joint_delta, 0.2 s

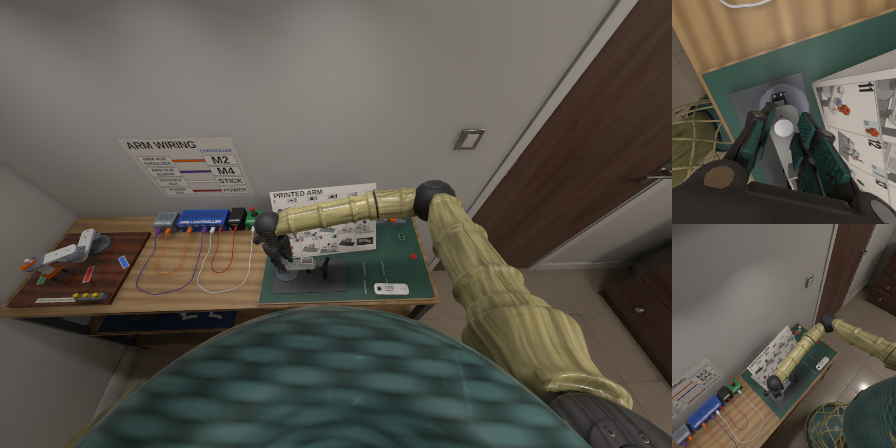R joints 73 5 78 101 71 81 37, 523 235 107, -1 -1 -100, 89 -46 0, 31. Torso joints 842. Head 4 52. Camera 125 4 883, 61 4 -79, 7 -100 0

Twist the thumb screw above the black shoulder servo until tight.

R521496477501515472253500 T501 E501500
